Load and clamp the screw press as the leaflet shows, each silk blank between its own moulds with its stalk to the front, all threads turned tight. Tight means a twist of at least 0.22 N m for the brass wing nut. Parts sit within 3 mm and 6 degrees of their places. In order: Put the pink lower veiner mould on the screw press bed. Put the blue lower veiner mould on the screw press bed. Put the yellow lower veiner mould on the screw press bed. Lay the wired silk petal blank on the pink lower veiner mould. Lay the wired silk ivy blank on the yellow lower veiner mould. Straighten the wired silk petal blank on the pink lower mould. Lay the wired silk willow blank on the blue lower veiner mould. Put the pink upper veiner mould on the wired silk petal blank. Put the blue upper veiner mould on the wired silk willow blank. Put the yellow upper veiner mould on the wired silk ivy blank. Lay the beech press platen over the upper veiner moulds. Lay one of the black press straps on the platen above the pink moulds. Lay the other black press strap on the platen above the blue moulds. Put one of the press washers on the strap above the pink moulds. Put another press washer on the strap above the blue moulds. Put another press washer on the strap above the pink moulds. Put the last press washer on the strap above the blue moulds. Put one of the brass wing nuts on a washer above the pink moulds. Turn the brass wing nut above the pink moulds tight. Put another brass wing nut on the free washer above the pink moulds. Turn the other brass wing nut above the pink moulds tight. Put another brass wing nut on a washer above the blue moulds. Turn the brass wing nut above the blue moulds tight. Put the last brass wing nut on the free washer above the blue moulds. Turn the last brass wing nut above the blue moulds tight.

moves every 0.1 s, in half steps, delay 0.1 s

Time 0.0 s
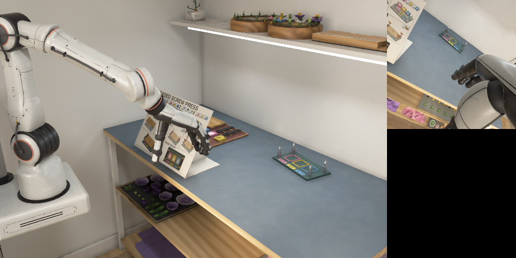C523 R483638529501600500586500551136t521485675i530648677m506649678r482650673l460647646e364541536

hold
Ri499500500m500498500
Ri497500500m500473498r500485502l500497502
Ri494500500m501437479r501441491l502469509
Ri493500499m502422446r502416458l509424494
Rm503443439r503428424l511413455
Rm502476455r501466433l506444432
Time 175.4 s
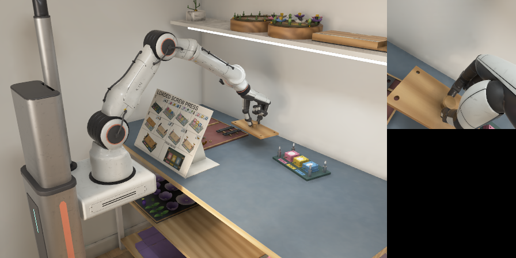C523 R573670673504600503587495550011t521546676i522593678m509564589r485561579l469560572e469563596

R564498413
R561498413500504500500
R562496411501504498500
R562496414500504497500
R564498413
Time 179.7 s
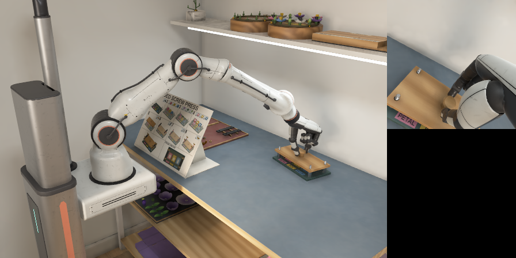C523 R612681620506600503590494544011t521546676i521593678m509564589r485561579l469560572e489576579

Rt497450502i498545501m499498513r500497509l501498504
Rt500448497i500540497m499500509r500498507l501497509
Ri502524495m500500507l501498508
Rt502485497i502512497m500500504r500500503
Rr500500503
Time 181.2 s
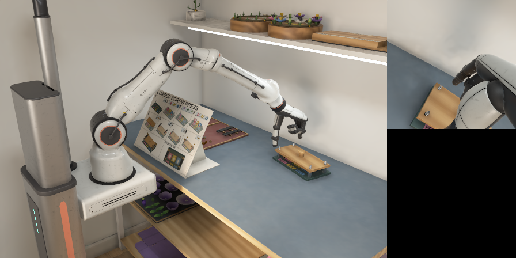C523 R598674640505600503589494546073t522502677i521630679m509562604r486557593l470556584e479567586

R434498588499494502500t500496499i500504499m500500501r500500501l500500501
R435498586500496503500
R435496586500496503500
R433498585499494502500t500498500i500502500
R433500585499494502500
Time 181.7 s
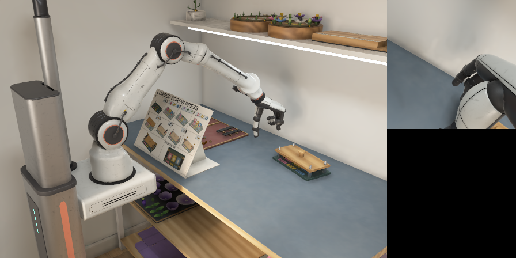C523 R580674665504600502587495550077t521500676i521633678m509562605r486557594l470556585e471565595

R435496586500494503500
R436496587500494503500
R435496586500494503500
R433498585
R436498585500496500500
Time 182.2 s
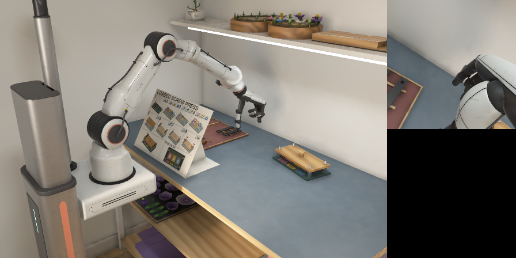C523 R562673689502600502584497554077t521499677i521634678m509562605r486557594l470556585e465566605

R435498586499494502500
R435500586
R437510583502496501500
R446524572502496501500
R457540553502496501500
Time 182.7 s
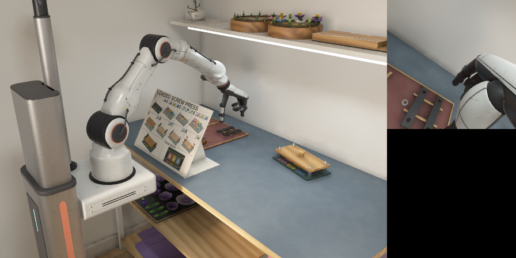C523 R544675713501600501582499558077t521499677i521634678m509562605r486557594l470556585e460571616

R474548531
R489542512
R497528500
R500512497
R501504496500498500500
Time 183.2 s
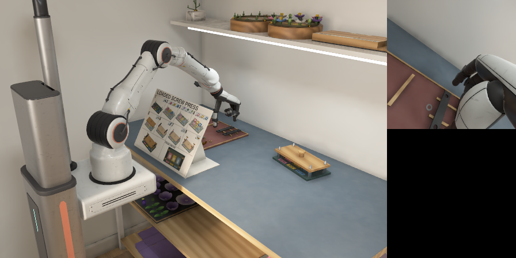C523 R540686719500600501581499559077t521499677i521634678m509562605r486557594l470556585e461576620

hold
hold
hold
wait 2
R501498496
hold
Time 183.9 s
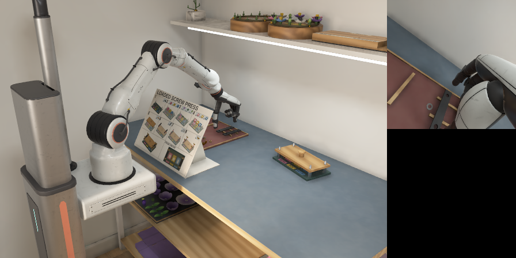C523 R540686719500600501581499559077t521499677i521634678m509562605r486557594l470556585e461576620

hold
hold
R498508496
R495520494
R494526495501502498500
R495522496
